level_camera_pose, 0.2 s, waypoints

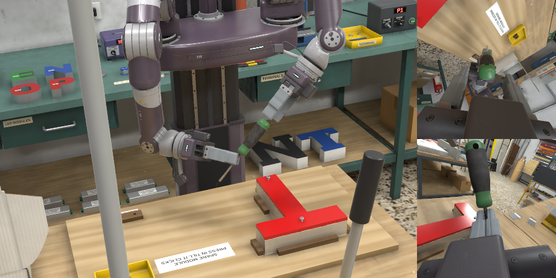R 21 779 1392, 91 7 -42, -33 -50 -80, 5. L 121 675 1417, -64 74 -20, -32 -49 -81, 59. Base. Camera 1854, -2 46 89, 100 5 0
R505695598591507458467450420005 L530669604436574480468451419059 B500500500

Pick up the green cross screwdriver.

R505695598591507458467450420000 L519680601436574480468451419059
